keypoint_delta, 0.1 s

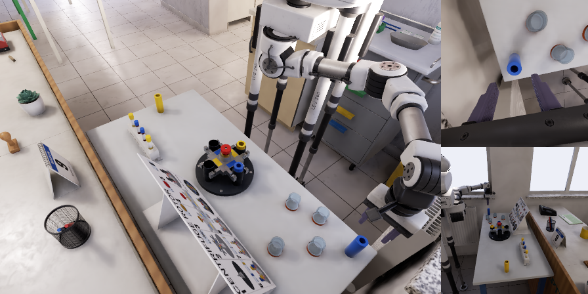R 404 614 290, 1 100 0, -60 1 80, 53. Base. Camera 774, 2 74 67, 100 -2 0

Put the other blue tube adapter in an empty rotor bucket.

R499519500500500499500500499 B500500500
